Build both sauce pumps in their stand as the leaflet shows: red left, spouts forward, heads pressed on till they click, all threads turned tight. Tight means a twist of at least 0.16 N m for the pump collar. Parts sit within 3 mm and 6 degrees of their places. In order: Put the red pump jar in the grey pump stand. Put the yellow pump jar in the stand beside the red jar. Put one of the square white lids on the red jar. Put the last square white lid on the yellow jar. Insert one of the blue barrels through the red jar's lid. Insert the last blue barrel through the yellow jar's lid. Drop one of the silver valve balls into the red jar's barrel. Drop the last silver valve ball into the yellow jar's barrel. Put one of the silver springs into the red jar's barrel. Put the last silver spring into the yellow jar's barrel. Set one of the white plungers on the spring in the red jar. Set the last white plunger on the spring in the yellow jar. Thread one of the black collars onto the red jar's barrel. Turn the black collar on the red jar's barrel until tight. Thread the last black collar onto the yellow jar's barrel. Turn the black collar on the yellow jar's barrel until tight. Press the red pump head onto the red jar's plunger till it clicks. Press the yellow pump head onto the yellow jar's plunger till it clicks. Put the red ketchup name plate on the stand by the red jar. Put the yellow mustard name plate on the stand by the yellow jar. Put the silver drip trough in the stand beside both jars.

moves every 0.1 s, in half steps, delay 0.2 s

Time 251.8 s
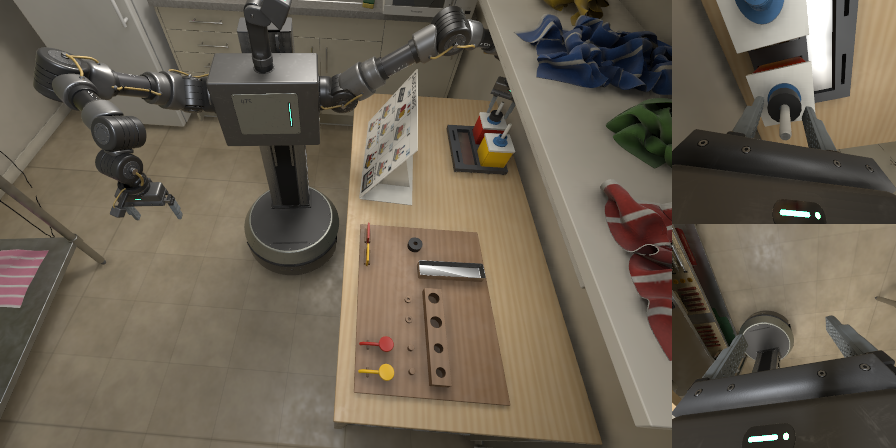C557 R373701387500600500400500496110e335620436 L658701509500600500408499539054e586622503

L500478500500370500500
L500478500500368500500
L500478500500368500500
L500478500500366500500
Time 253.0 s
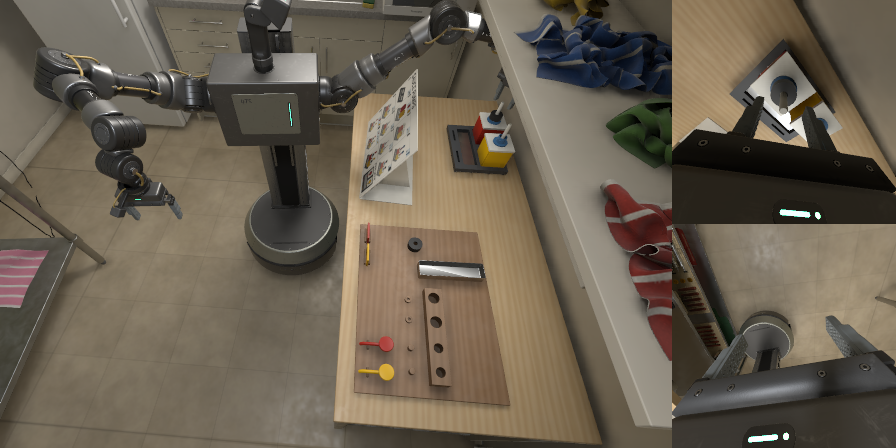C557 R373701387500600500400500496110e335620436 L658689509500600500563500422054e584619507

L500482500500376500500
L500488500500418500500
hold
hold
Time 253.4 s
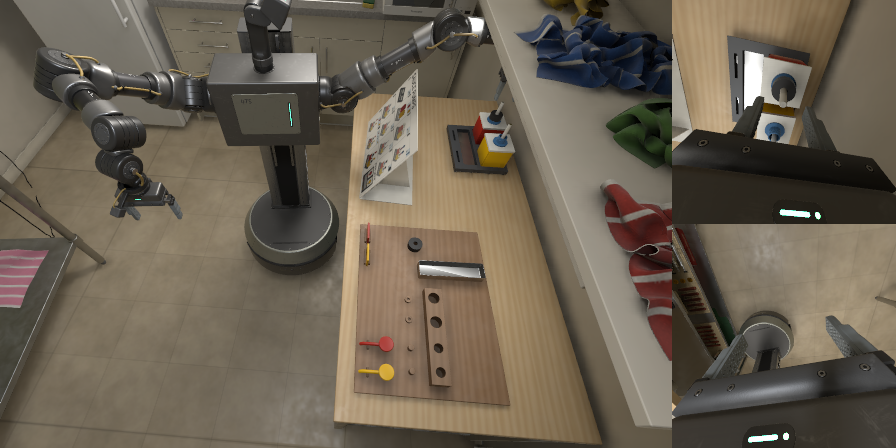C557 R374701387500600500400500496110e335620436 L658685509500600499600500499054e587623505

hold
L494490492500500500510
L485486481
L468494454
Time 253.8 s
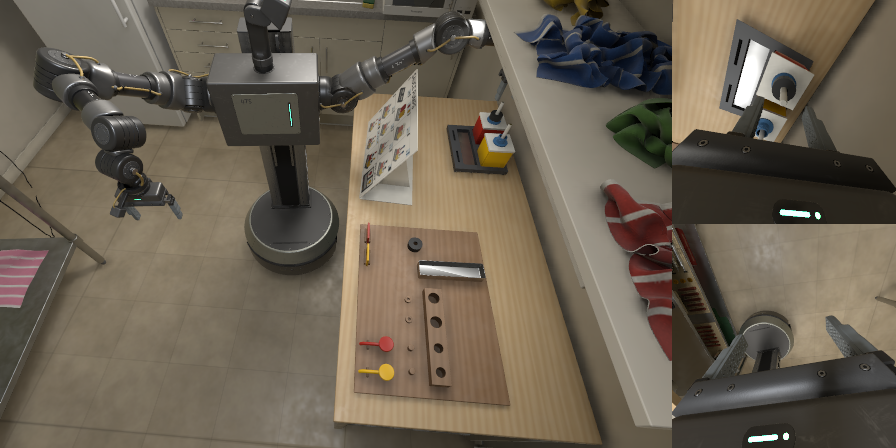C557 R373701387500600500400500496110e335620436 L658684509500600500599500514054e588624504

L451512430
L436524413
L434526409
L431526405e481478527
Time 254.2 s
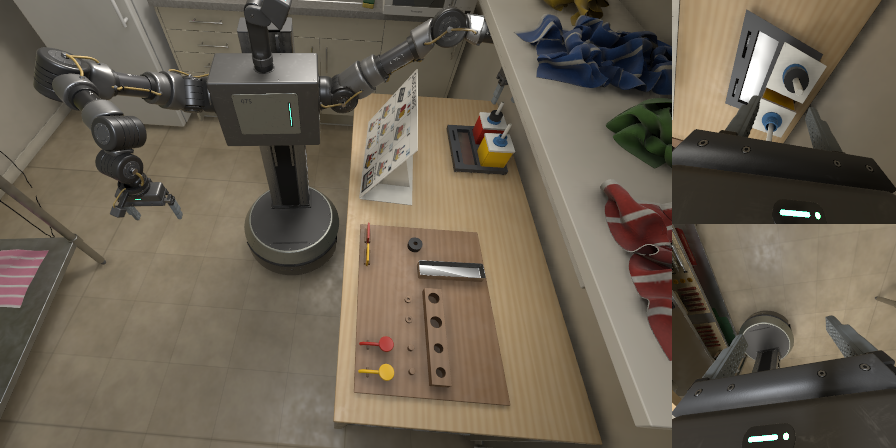C557 R374701387500600500400500496110e335620436 L652684501500600500599500515064e584619505

L433528405e485482513
L431530403500500502500
L431530403
L431530405
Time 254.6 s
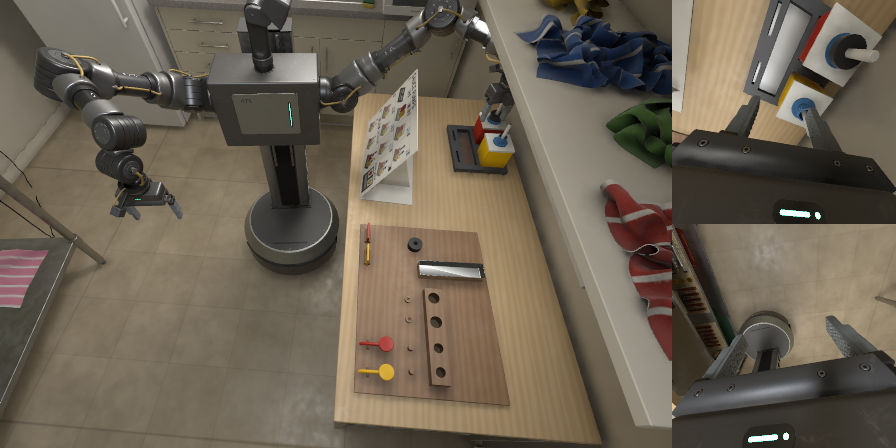C557 R374701387500600500400500496110e335620436 L640689483501600500599499514064e580615511

L433530407
L433530405
L433530405
L431530403
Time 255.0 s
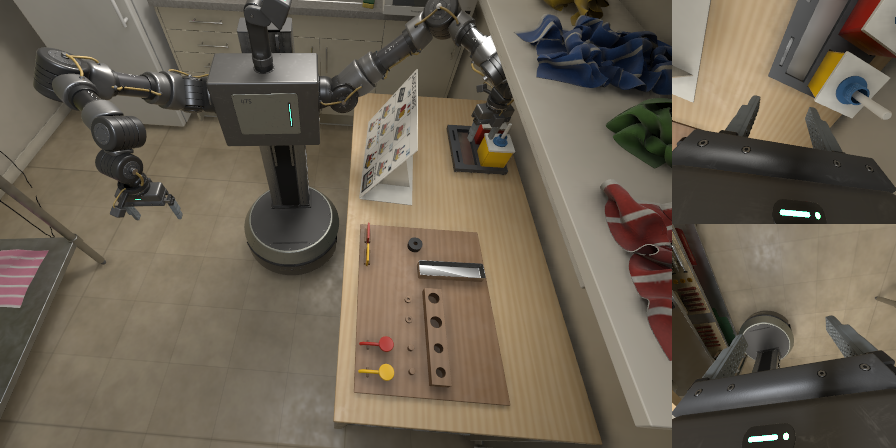C557 R374701387500600500400500496110e335620436 L625696463500600500599500514064e582617508

L431530405
L431530405
L433530405
L433530405
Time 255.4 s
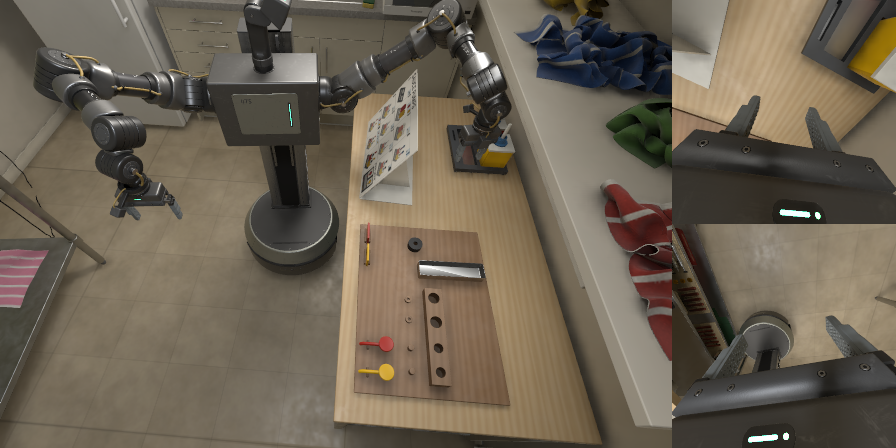C557 R373701387500600500400500496110e335620436 L614701447500600500599500514064e583618501

L433530405
L431530405
L433530405
L433530405
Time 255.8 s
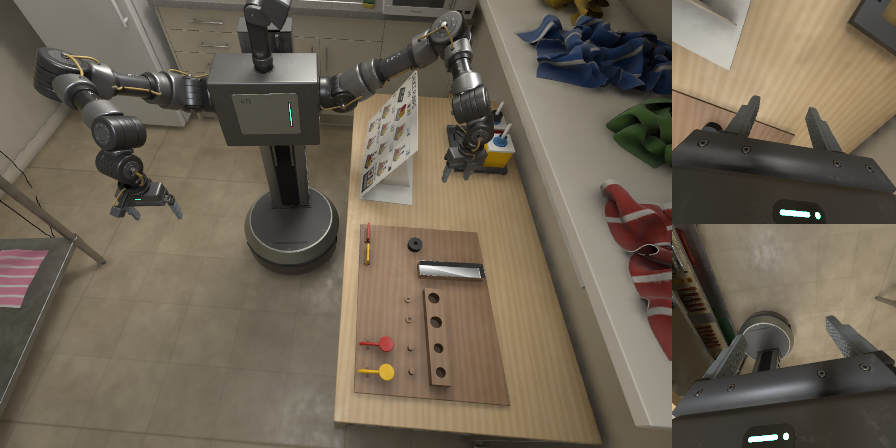C557 R374701387500600500400500496110e335620436 L600706428500600500599500514064e583620487

L433530403
L433530403
L433528403
L433528403
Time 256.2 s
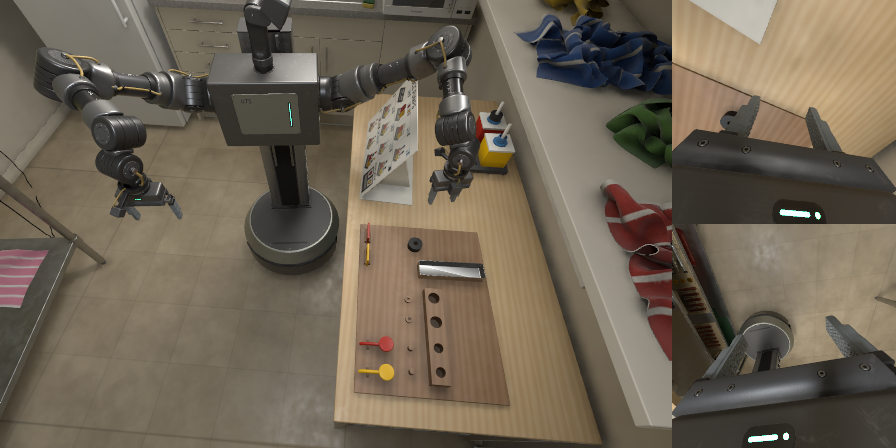C557 R374701387500600500400500496110e335620436 L587712410500600501599500514064e579622470

L433528405e458530412
L442530417e466540422
L455530432e475540437
L474530459
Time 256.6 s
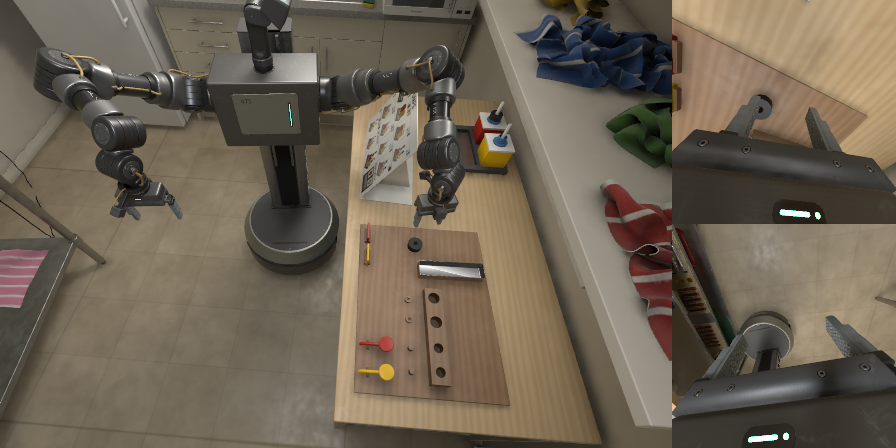C557 R373701387500600500400500496110e335620436 L573718389500600501599500514064e568628448

L489526481
L498520498
L500512500
L500506500
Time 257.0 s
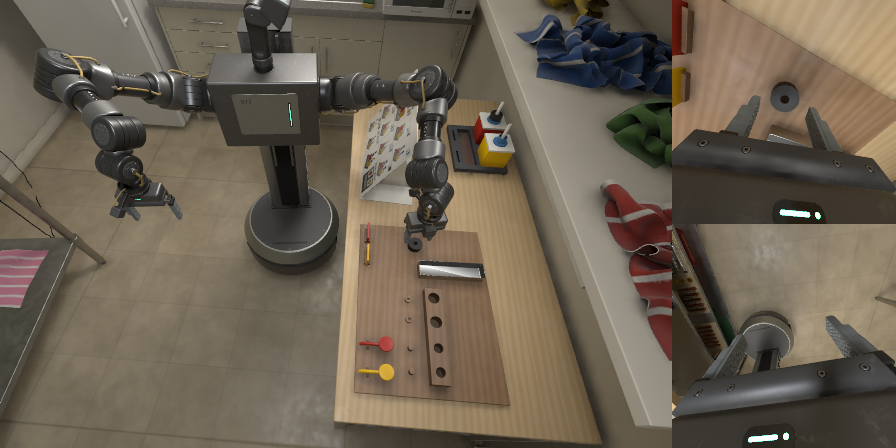C557 R373701387500600500400500496110e335620436 L568724382500600500599500514064e567632442

hold
hold
hold
L502514502
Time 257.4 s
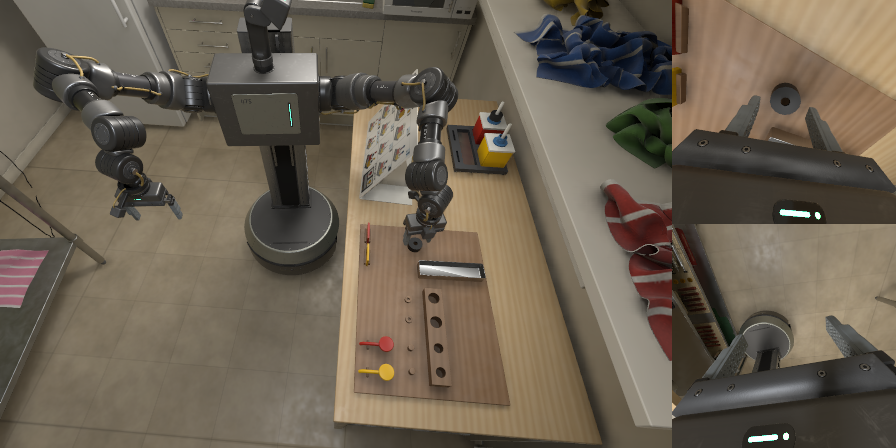C557 R373701387500600500400500496110e335620436 L568725382500600500599500514064e567633442

L502528504
L502538504
L500536502
L500526500
L498516500
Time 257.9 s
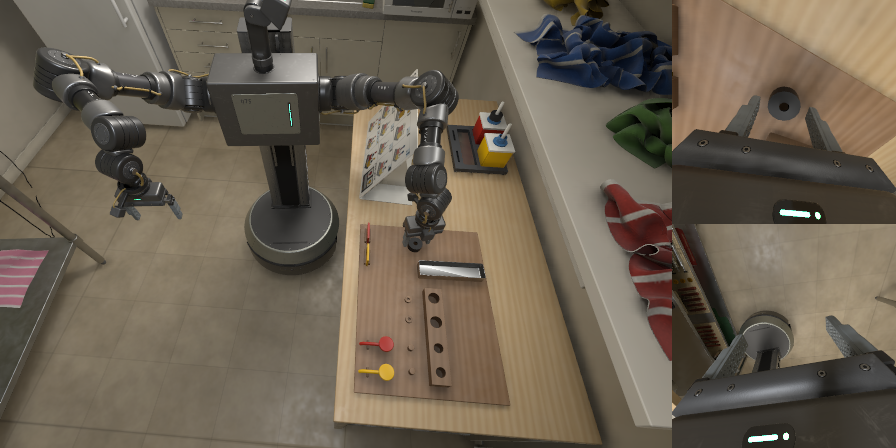C557 R373701387500600500400500496110e335620436 L568731383500600500599500514064e568636441

hold
hold
hold
L500500500500500500472
